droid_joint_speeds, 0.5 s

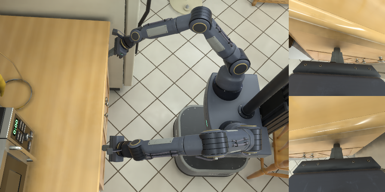R joints -6 46 -23 76 37 17 140, 716 -271 72, 69 10 -72, 0 -99 -14, 0. L joints 1 45 -8 79 31 12 146, 715 231 70, 71 -19 -67, 0 -96 28, 0. Torso joints 353. Camera 626 551 1352, -7 -42 -91, -100 0 8

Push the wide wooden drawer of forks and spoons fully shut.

[0.00, 0.03, -0.02, -0.05, 0.00, 0.03, 0.02, 0.99, 0.00, 0.03, 0.00, -0.05, 0.00, 0.00, 0.00, 1.00, 0.000]
